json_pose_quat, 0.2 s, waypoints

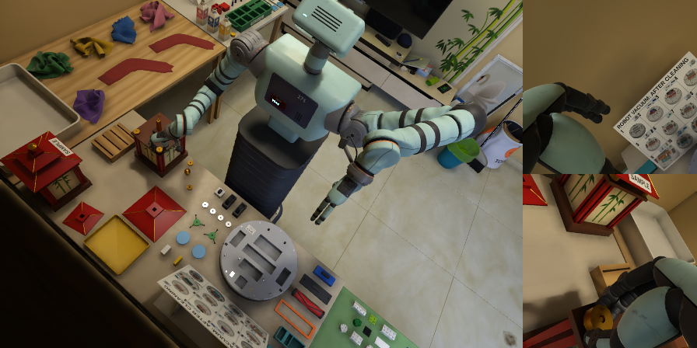R 350 -349 192, 0 0 -100, 55 -84 0, 17, tips 12 24 105, 19 54 105, 5 52 105. L 364 293 640, 1 0 -100, -100 -1 -1, 81, tips 13 10 103, 18 -89 104, 3 -90 105. Base. Camera 816 235 1320, -51 -15 -85, -59 77 22
{"right": {"position": [0.350, -0.349, 0.192], "rotation": [0.002, -0.959, -0.285, 0.000], "gripper": 0.017, "thumb": [0.012, 0.024, 0.105], "index": [0.019, 0.054, 0.105], "middle": [0.005, 0.052, 0.105]}, "left": {"position": [0.364, 0.293, 0.640], "rotation": [0.002, -0.709, 0.705, -0.003], "gripper": 0.081, "thumb": [0.013, 0.010, 0.103], "index": [0.018, -0.089, 0.104], "middle": [0.003, -0.090, 0.105]}, "base": [0.000, 0.000, 0.000]}

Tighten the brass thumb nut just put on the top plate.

{"right": {"position": [0.351, -0.349, 0.192], "rotation": [0.000, -0.958, -0.285, 0.000], "gripper": 0.002, "thumb": [0.014, 0.034, 0.102], "index": [0.019, 0.050, 0.104], "middle": [0.005, 0.049, 0.104]}}
